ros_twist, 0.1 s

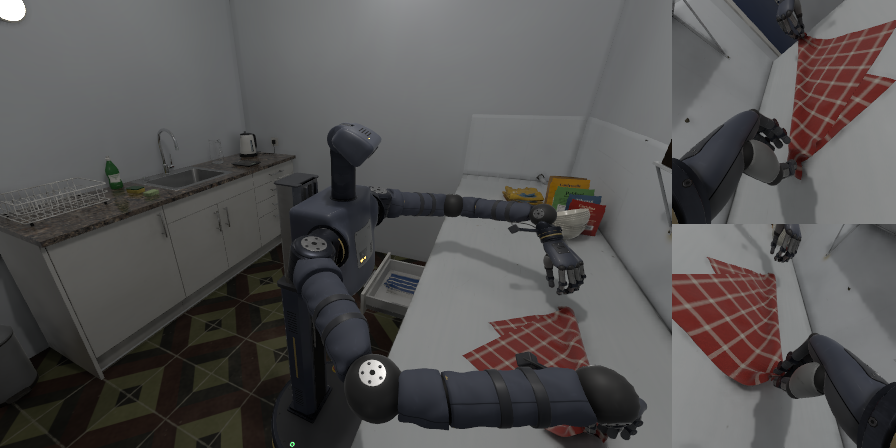R 666 -231 957, 17 7 -98, 39 91 13, 0, tips 15 38 125, 22 52 126, 1 52 127, -12 47 121, -28 48 110. L 660 208 972, 17 -6 -98, -44 89 -13, 26, tips 15 -26 124, 21 -67 126, 4 -68 125, -13 -68 122, -27 -69 110. Base. Camera 411 -760 1525, -41 81 -41, 89 45 -1

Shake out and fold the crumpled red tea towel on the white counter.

right_twist: {linear: {x: 0.000, y: 0.000, z: 0.000}, angular: {x: 0.00, y: 0.00, z: 0.00}}
right_gripper: {position: 0.000}
right_thumb: {thumb_x: 0.000, thumb_y: 0.000, thumb_z: 0.000}
right_index: {index_x: 0.000, index_y: 0.000, index_z: 0.000}
right_middle: {middle_x: 0.000, middle_y: 0.000, middle_z: 0.000}
right_ring: {ring_x: 0.000, ring_y: 0.000, ring_z: 0.000}
right_little: {little_x: 0.000, little_y: 0.000, little_z: 0.000}
left_twist: {linear: {x: -0.084, y: -0.113, z: 0.055}, angular: {x: -0.04, y: 0.07, z: 0.55}}
left_gripper: {position: 0.026}
left_thumb: {thumb_x: 0.000, thumb_y: 0.000, thumb_z: 0.000}
left_index: {index_x: 0.000, index_y: 0.000, index_z: 0.000}
left_middle: {middle_x: 0.000, middle_y: 0.000, middle_z: 0.000}
left_ring: {ring_x: 0.000, ring_y: 0.000, ring_z: 0.000}
left_little: {little_x: 0.000, little_y: 0.000, little_z: 0.000}
cmd_vel: {linear: {x: 0.000, y: 0.000}, angular: {z: 0.00}}
